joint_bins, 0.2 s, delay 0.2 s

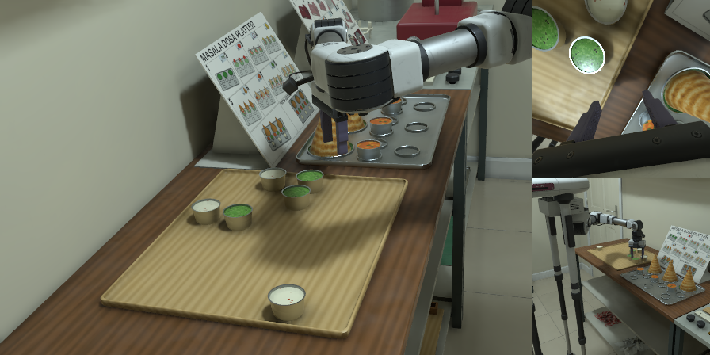R joints -52 88 95 126 95 87 -111, 624 -78 81, 1 -1 -100, 61 -80 1, 66. Torso joints 641. Base. Camera 267 1252 631, 33 -85 -41, -94 -32 -10

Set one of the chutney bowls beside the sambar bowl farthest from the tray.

121 128 130 120 129 125 143 153 128 128 128 128
